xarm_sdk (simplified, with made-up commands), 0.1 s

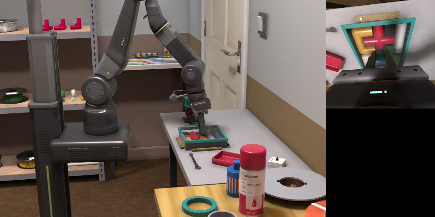R 458 -132 54, 16 3 -99, -11 99 1, 27. Base. Camera 285 -1876 654, 1 96 -28, 100 -2 -2
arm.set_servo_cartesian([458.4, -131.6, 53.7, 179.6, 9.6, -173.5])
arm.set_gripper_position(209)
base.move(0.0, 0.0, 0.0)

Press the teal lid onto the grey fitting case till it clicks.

arm.set_servo_cartesian([458.1, -131.5, 49.3, 179.6, 9.5, -173.5])
arm.set_gripper_position(3)
base.move(0.0, -0.1, 0.0)
